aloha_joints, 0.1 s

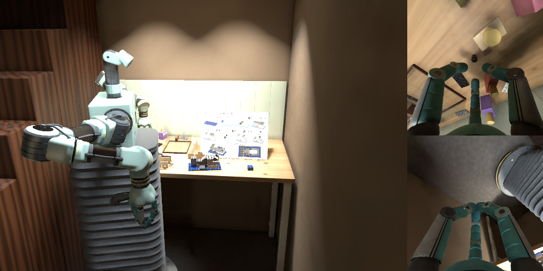R joints 66 123 -82 134 -114 86 84, 149 -517 170, 1 -1 -100, 14 99 -1, 0, tips 0 -6 146, 7 5 146, -6 5 146. L joints 63 120 -103 111 -106 59 129, 109 617 68, 1 0 -100, -90 43 -1, 32, tips 0 24 146, 21 -12 147, -20 -11 147. Torso joints 409. Base. Camera 226 -1427 810, 13 93 -34, 99 -14 -1
[1.099, 2.090, -1.794, 1.940, -1.850, 1.038, 2.246, 0.22, 0.000, 0.024, 0.146, 0.021, -0.012, 0.147, -0.020, -0.011, 0.147, 1.160, 2.155, -1.426, 2.336, -1.993, 1.503, 1.467, 0.00, 0.000, -0.006, 0.146, 0.007, 0.005, 0.146, -0.006, 0.005, 0.146, 0.409, 0.000, 0.000, 0.000]

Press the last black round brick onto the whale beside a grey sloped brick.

[1.098, 2.091, -1.795, 1.944, -1.854, 1.037, 2.250, 0.22, 0.000, 0.024, 0.146, 0.021, -0.012, 0.147, -0.020, -0.011, 0.147, 1.160, 2.155, -1.426, 2.336, -1.993, 1.503, 1.467, 0.00, 0.000, -0.002, 0.145, 0.002, 0.004, 0.144, -0.002, 0.002, 0.144, 0.409, 0.000, 0.000, 0.000]
